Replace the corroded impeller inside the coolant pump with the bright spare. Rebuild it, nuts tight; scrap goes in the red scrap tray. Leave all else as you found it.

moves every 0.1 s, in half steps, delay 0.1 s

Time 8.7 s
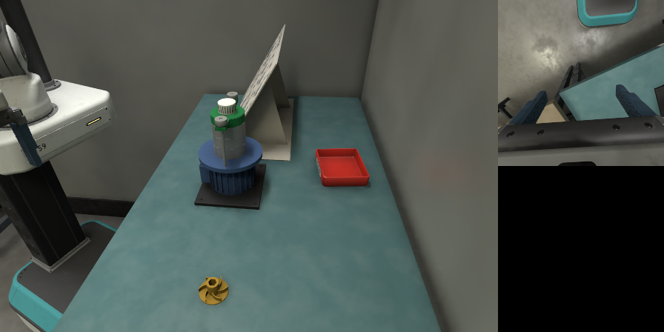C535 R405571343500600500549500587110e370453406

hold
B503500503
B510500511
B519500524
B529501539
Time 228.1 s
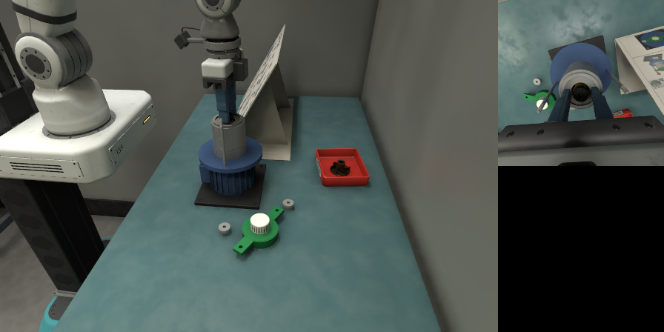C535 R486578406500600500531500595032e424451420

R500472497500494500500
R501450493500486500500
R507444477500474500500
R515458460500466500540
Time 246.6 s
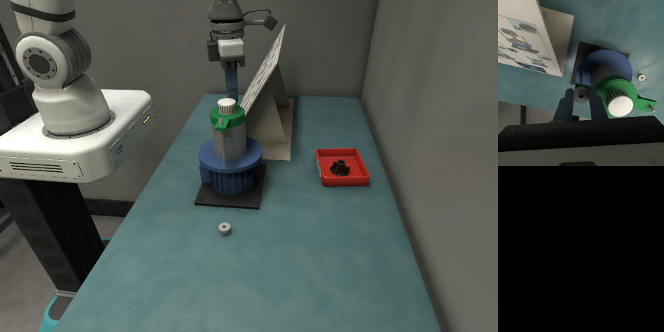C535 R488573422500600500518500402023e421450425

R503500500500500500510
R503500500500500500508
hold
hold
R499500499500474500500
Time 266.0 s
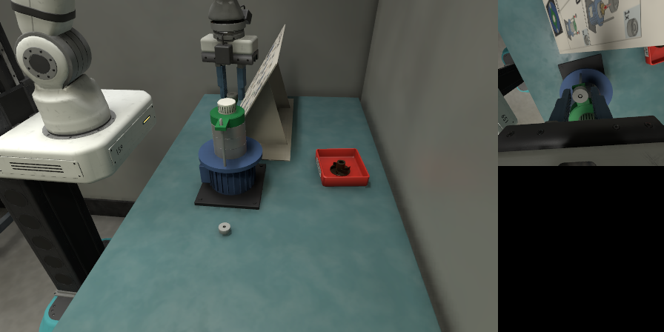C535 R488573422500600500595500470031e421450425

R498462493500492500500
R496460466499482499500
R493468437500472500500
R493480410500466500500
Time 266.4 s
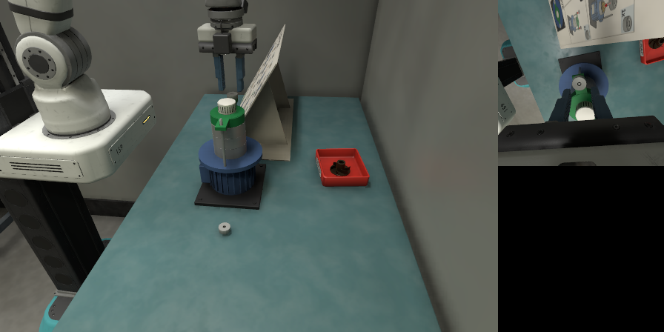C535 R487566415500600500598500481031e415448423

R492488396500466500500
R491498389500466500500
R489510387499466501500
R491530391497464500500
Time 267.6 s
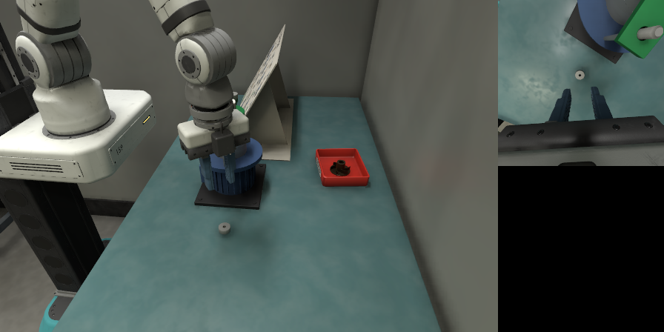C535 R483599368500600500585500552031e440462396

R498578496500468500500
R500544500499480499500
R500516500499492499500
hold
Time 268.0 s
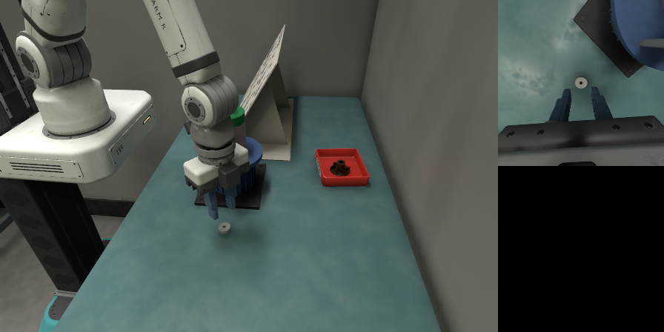C535 R483610368500600500576500565031e447468391

R500500500
R500506500
R500530500
R500554500
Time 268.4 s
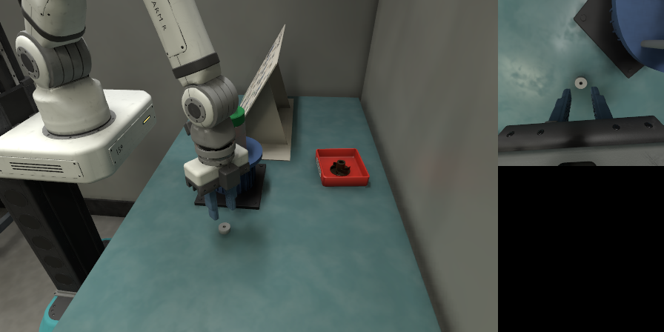C535 R482612368500600500576500565031e448469390

R500558500
R500546500
R499530501
R500520500
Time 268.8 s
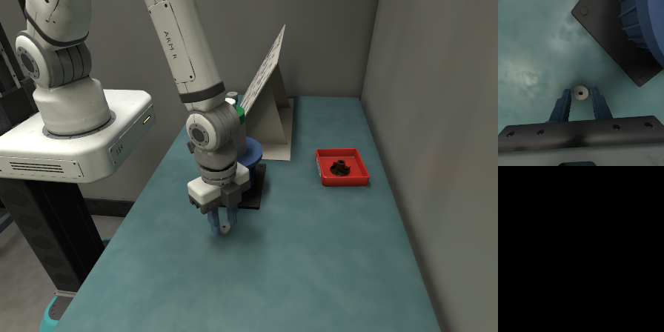C535 R482622368500600500576500565031e455476386

hold
R500502500
hold
R500500500500500500469
hold
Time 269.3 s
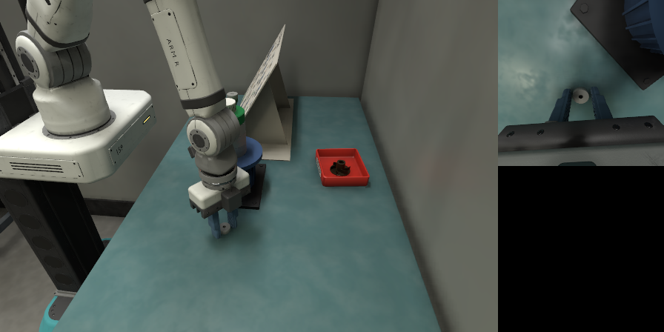C535 R483623368500600500576500565031e455477386

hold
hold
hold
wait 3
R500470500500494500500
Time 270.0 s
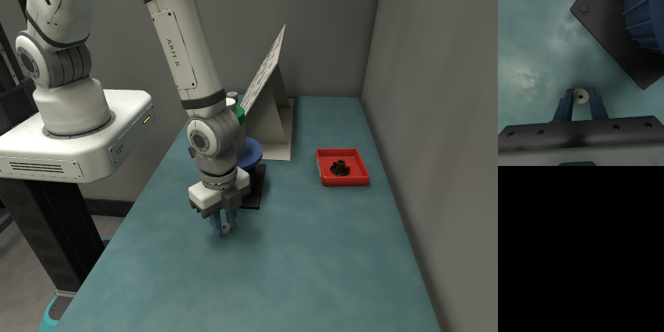C535 R483623368500600500576500565024e455477386

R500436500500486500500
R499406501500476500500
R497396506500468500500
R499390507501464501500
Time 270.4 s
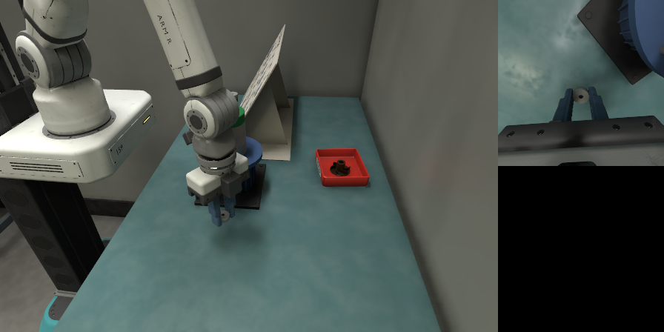C535 R483609368500600500568500573024e445466393

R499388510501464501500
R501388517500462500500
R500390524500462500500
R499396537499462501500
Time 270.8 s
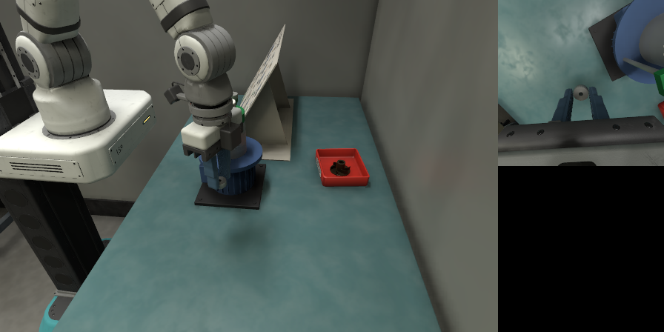C535 R483587371501600500546500589019e430455404

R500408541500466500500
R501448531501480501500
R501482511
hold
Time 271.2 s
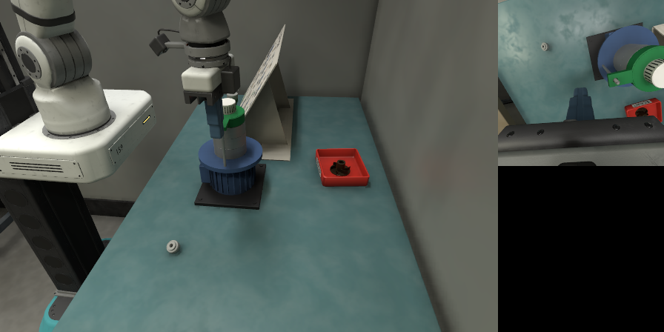C535 R483571377500600500528500596000e422451411

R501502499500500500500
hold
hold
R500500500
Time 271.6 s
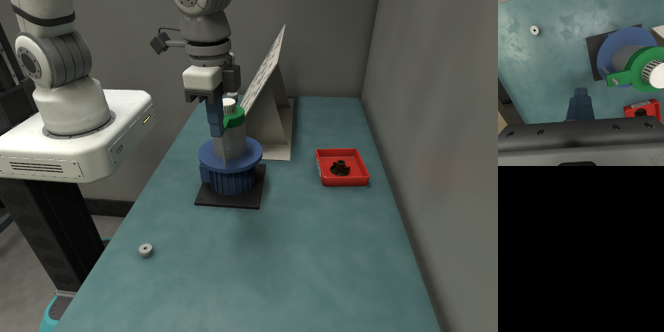C535 R483572377500600500528500596000e422451411

hold
R491506495500492500531
R478522485500478500500
R462538476500466500500
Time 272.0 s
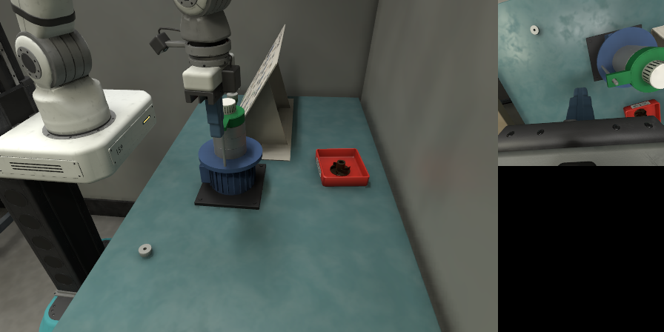C535 R482573376500600500525500597000e422451410

R449550467500462500500
R440558464500462500500
R439560463500464500500
R439558463499464501500
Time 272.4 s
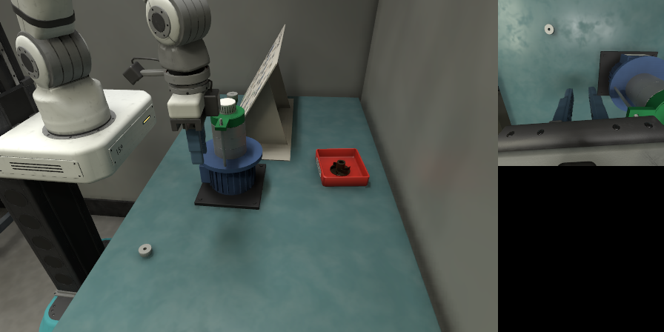C535 R471583370500600501498499600031e424453404

R440558462499462501500
R440560462500462500500
R440560462500462500500
R439558463497462500500
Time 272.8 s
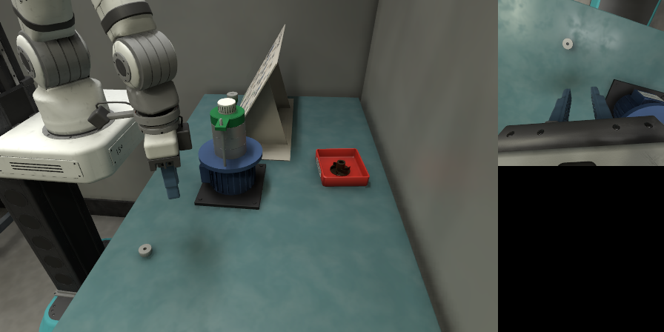C535 R459596363500600501472499596031e426457393

R440558464497462500500
R446552467500462500500
R455544472500462500500
R468530482499470501500
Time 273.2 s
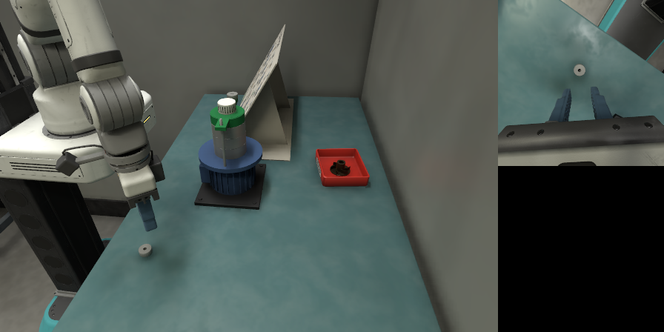C535 R447607356500600501447499585031e427462382

hold
R497502497
hold
hold
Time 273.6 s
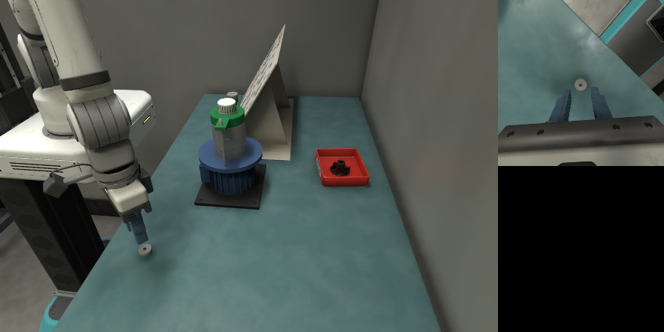C535 R444610354500600500439499579031e427463380

R504530501
R507556504
R506562503
R501544501
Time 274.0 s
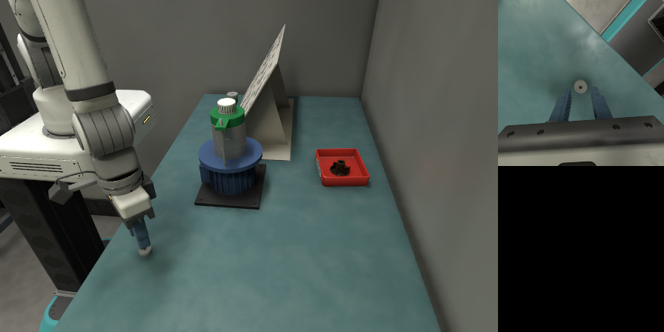C535 R445617355499600501440499580031e432469374

R499528501499500499500
R500520500
hold
hold
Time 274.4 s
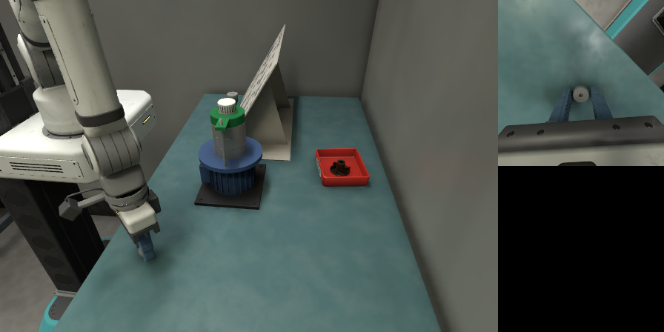C535 R445623355500600500440500580031e434473370

hold
R500500500500500500469
hold
hold
hold
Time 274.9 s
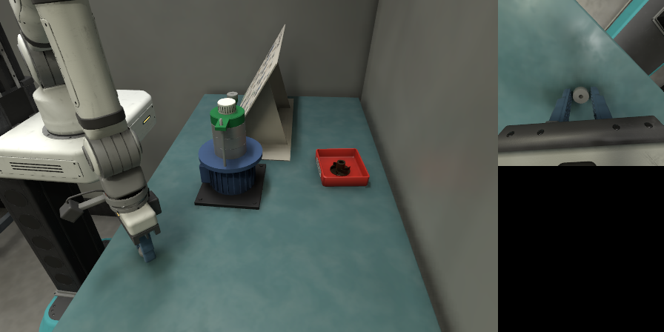C535 R445623355500600500440500580025e434473370

hold
hold
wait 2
R507470507500490500500
R516438515500478500500
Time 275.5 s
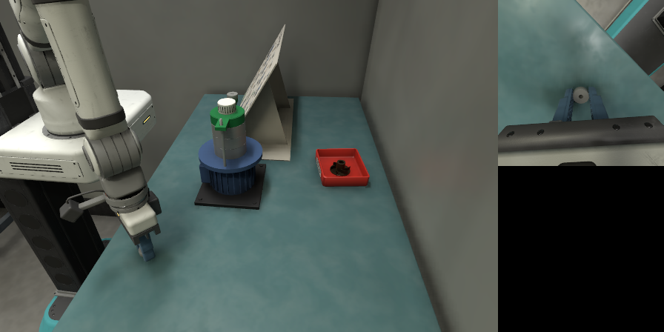C535 R446621355500600500438500578024e434471372

R530414530500470500500
R539408541500464500500
R549406547500462500500
R552406553501462499500
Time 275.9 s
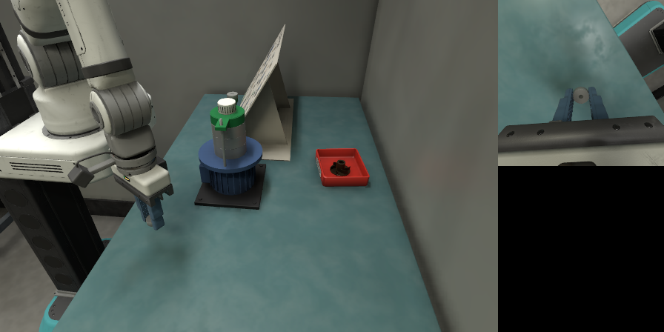C535 R453603362500600499421500561024e428459390

R553408554503462500500
R556410554503460500500
R558412555500460500500
R558414558500462500500
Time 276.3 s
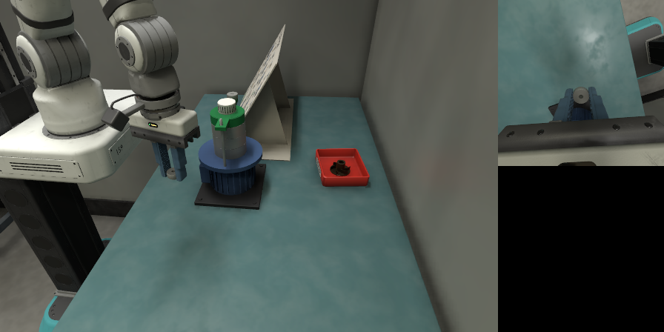C535 R465584373500600499407500537024e420451407

R559418560501462499500
R561422558503462500500
R562432559503460500500
R559448557501462501500
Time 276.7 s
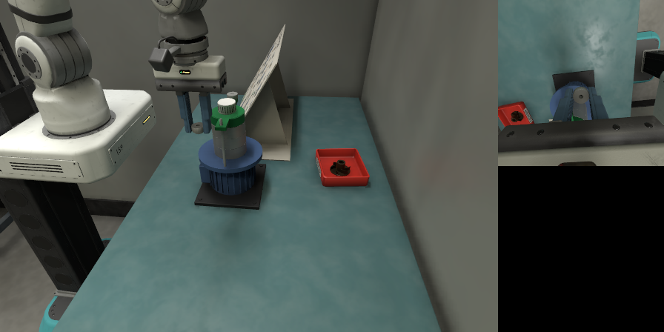C535 R477568385500600500401500510024e414448416

R544482543500464500500
R527514524501468499500
R510520509501478499500
R503510503
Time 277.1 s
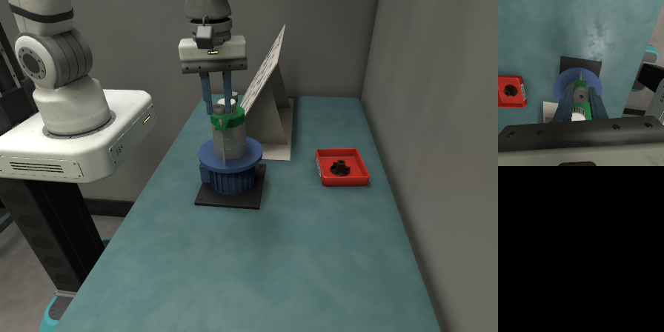C535 R483568391500600500401500488024e417449417

hold
hold
R501502499
R503504500
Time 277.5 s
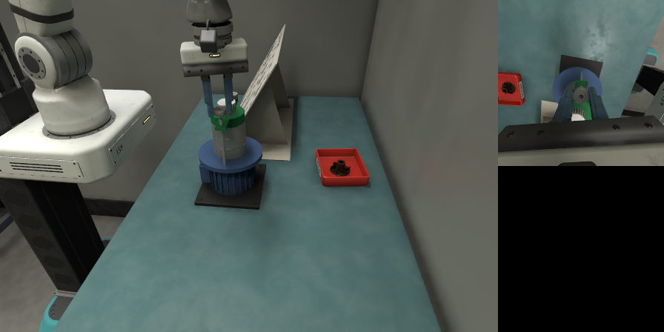C535 R483568391500600500401500488024e417449417

R501504501
R500506500
R499516499
R500524500
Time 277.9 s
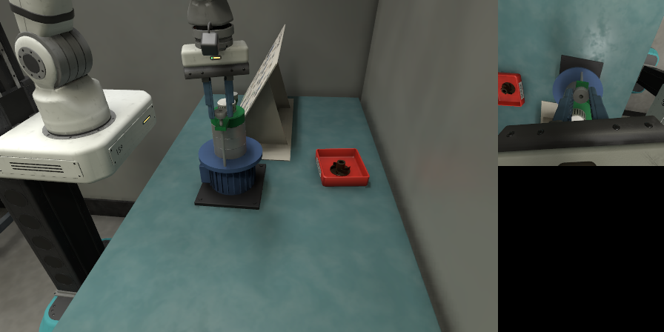C535 R484570391500600500401500488024e419449416

R500518500
hold
R501500499
hold
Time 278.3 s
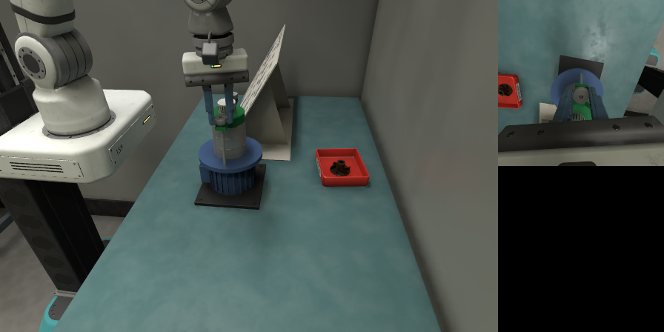C535 R483573391500600500401500488024e420450416

hold
R501502499
R501504499
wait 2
R501504499500548500500
R501504499500594500500
R501504499500616500500
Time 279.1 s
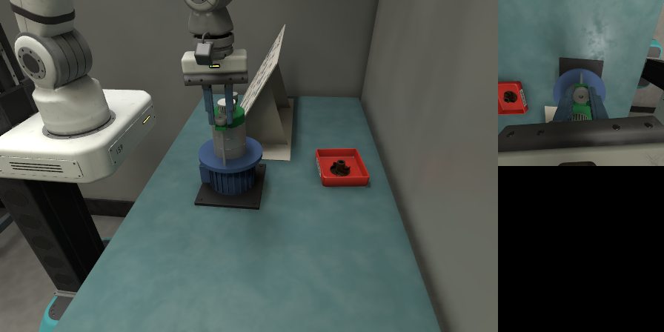C535 R483573391500600500402500518024e421450416

R501504499500618500500
R501504499500618500500
R501504499501618499500
R501504499501618499500
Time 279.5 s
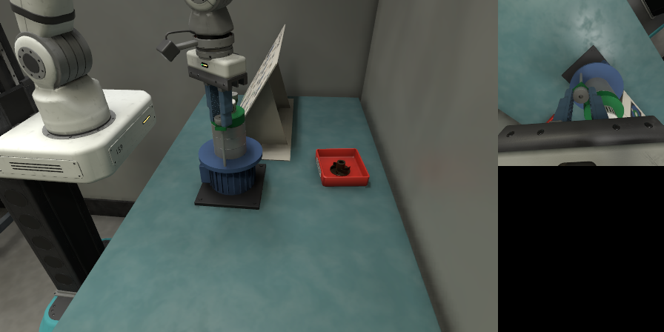C535 R483573391500600500447500585024e421450416

R501504499500620500500
R501504499500620500500
R501504499500618500500
R501504499500618500500
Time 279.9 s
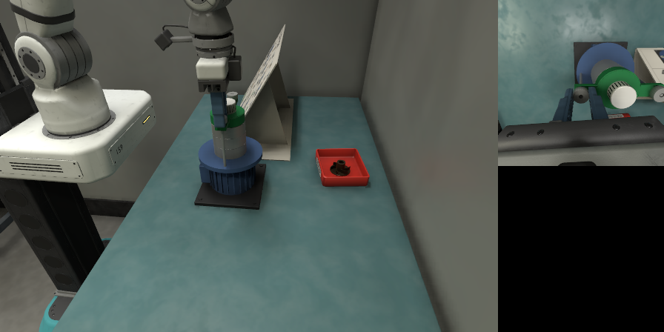C535 R483573391500600500527500596024e421450416

R501504499500618500500
R501504499500620500500
R501504499500620500500
R501504499500618500500
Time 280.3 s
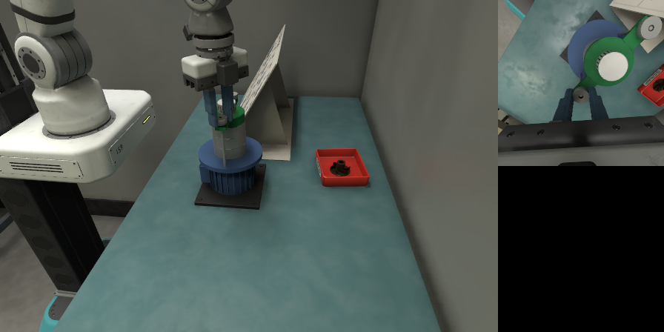C535 R483573391500600500589500545024e421450416

R501504499500618500500
R501504499500618500500
R501504499500620500500
R501504499500620500500
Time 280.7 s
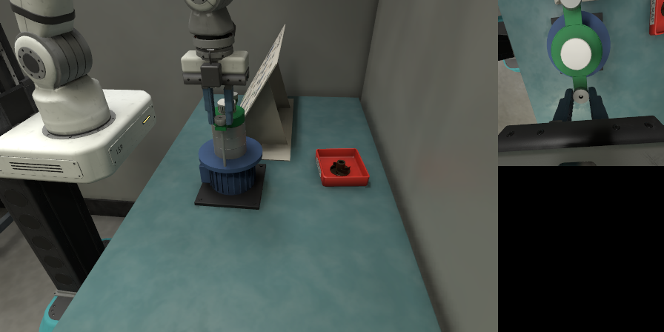C535 R483573391500600500594500465024e421450416

R501504499500618500500
R501504499500618500500
R501504499500618500500
R501504499499620499500
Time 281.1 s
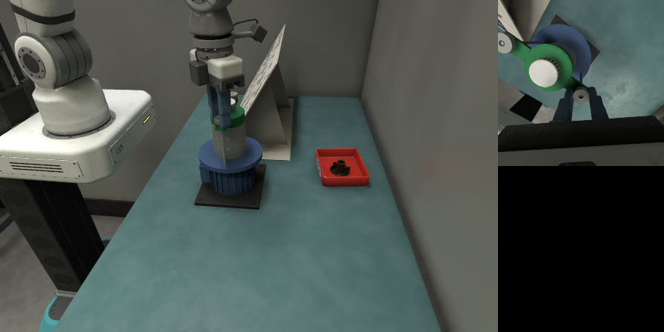C535 R483573391500600500538500407024e421450416

R501504499499612499510
R501504499500572500507
R501504499500530500500
hold
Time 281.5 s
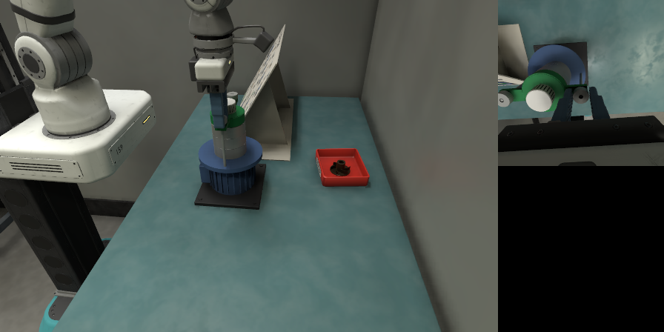C535 R484573391499600500486500401031e421450415

R500500500
hold
hold
hold
hold
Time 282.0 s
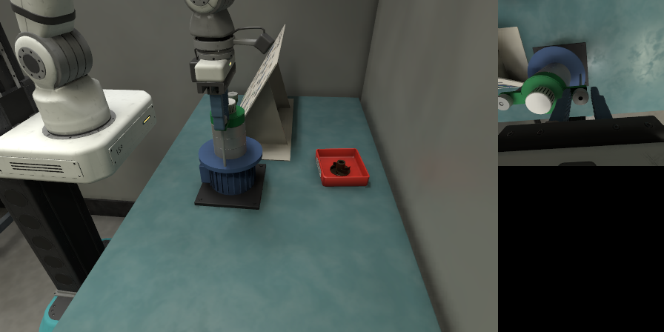C535 R484573391500600500485500401031e421450415

R500500500500454500500
R500500500500408500500
R500498500500384500500
R499498501500382500500
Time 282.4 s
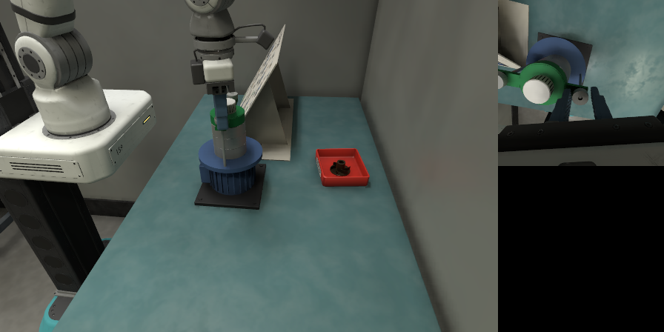C535 R484573391500600500536500407031e421450415

R500498500500382500500
R500500500500384500500
R500500500500384500500
R497500500500382500500
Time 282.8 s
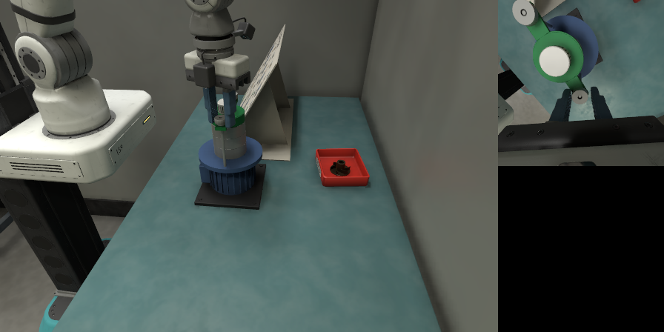C535 R484573391500600500593500463031e421450415

R500498500500382500500
R500498500500382500500
R500498500500382500500
R500500500500382500500
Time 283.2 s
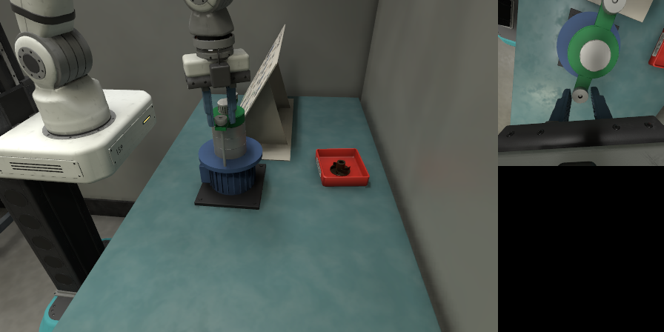C535 R484573391500600500590500545031e421450416

R500500500500382500500
R500500500499382501500
R500498500499384501500
R500498500500384500500
